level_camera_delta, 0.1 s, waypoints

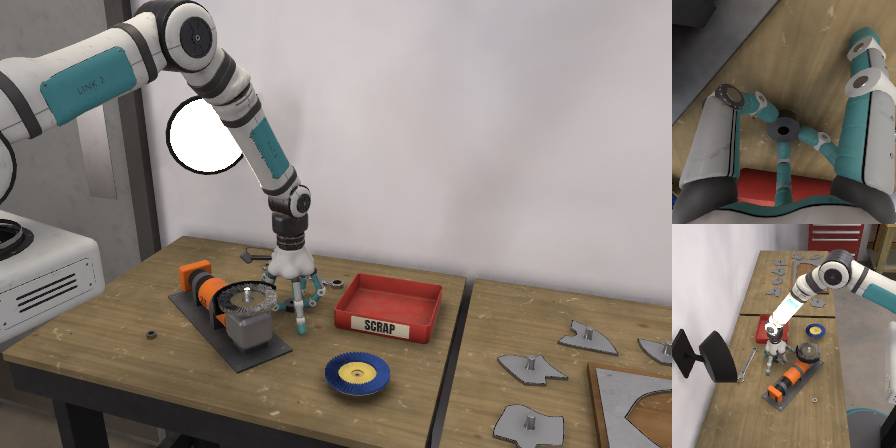R -95 615 1054, 0 100 0, 84 0 54, 33, tips 0 -24 132, 99 -32 140, 14 20 132, -14 20 133, -101 -33 139. Base. Camera 1480, 0 37 93, 100 0 0

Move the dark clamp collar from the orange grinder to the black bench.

R500501500500500499499t500500500i499500500r500500500l499500500 B500500500
